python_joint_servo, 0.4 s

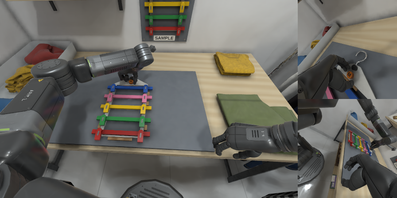R joints 96 71 -98 135 103 -51 -28, 300 -159 104, 0 0 -100, 7 100 0, 32, tips 15 23 125, 24 70 126, 6 71 126, -10 40 66, -21 39 60. L joints 82 34 -86 79 48 -104 118, 577 290 39, 0 0 -100, -25 -97 0, 35, tips 15 -22 125, 23 -72 126, 6 -72 126, -10 -40 66, -22 -39 59. Torso joints 248. Base. Head 18 47. Camera 108 24 531, 59 21 -78, 30 -95 -3
right.servo_j([1.681, 1.245, -1.705, 2.363, 1.792, -0.898, -0.495])
right.gripper.move(0.032)
right.move_thumb(0.015, 0.023, 0.125)
right.move_index(0.024, 0.070, 0.126)
right.move_middle(0.006, 0.071, 0.126)
right.move_ring(-0.010, 0.040, 0.066)
right.move_little(-0.021, 0.039, 0.060)
left.servo_j([1.428, 0.600, -1.496, 1.384, 0.833, -1.811, 2.057])
left.gripper.move(0.035)
left.move_thumb(0.015, -0.022, 0.125)
left.move_index(0.023, -0.072, 0.126)
left.move_middle(0.006, -0.072, 0.126)
left.move_ring(-0.010, -0.040, 0.066)
left.move_little(-0.022, -0.039, 0.059)
torso.move(0.248)
base.move(0.000, 0.000, 0.000)
head.move(0.310, 0.813)

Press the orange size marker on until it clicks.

right.servo_j([1.683, 1.245, -1.704, 2.364, 1.794, -0.900, -0.494])
left.servo_j([1.472, 0.628, -1.512, 1.379, 0.859, -1.802, 2.023])
left.gripper.move(0.036)
left.move_thumb(0.015, -0.021, 0.125)
left.move_index(0.023, -0.072, 0.125)
head.move(0.308, 0.813)
